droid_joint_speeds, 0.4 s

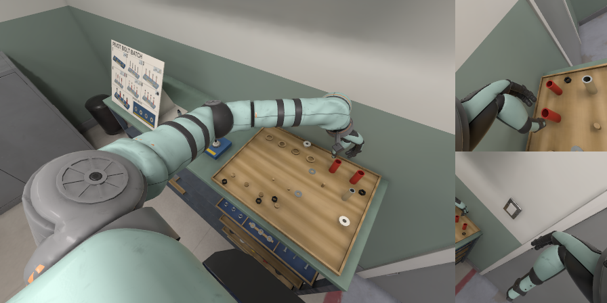R joints 104 99 -51 106 140 -117 75, 406 -353 507, 0 0 -100, 100 0 0, 81, tips 13 -10 103, 18 89 104, 3 90 105. L joints 68 31 -57 75 79 -65 28, 591 27 101, 0 1 -100, -72 69 1, 34, tips 13 -16 104, 20 -62 105, 6 -63 105. Torso joints 279. Base. Head 40 47. Camera 100 49 582, 45 44 -77, 64 -76 -6

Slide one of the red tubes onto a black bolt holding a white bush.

[0.00, 0.00, 0.00, 0.00, 0.00, 0.00, -0.01, 0.00, 0.000, 0.000, 0.000, 0.000, 0.000, 0.000, 0.000, 0.000, 0.000, -0.02, -0.06, -0.01, -0.09, -0.03, 0.06, -0.08, 0.58, 0.000, 0.000, 0.000, 0.000, 0.000, 0.000, 0.000, 0.000, 0.000, 0.000, 0.000, 0.000, 0.000, 0.00, 0.00]
